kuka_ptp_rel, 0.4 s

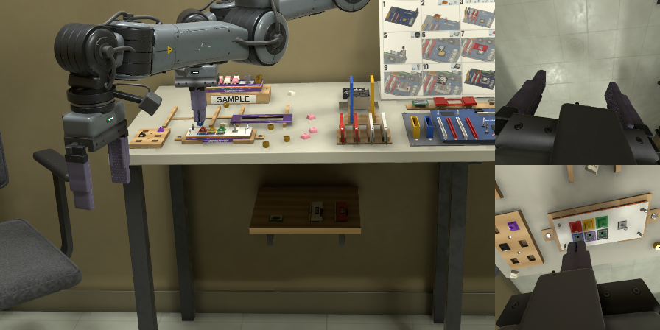R joints -6 4 -32 94 -3 -86 109, 330 -59 62, 0 0 -100, -96 -27 0, 3. L joints 0 2 70 101 5 -103 -75, 166 627 169, 0 0 -100, 0 -100 0, 94. Torso joints 584. Base. Camera -470 1595 616, 36 -87 -35, -93 -37 -5

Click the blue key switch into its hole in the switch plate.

R: PTP_REL {A1 -0.32, A2 0.24, A3 -0.11, A4 -0.13, A5 0.09, A6 0.51, A7 0.04}
R: GRIP(0.0)
L: PTP_REL {A1 -0.03, A2 -0.05, A3 0.03, A4 0.03, A5 -0.01, A6 0.01, A7 -0.02}
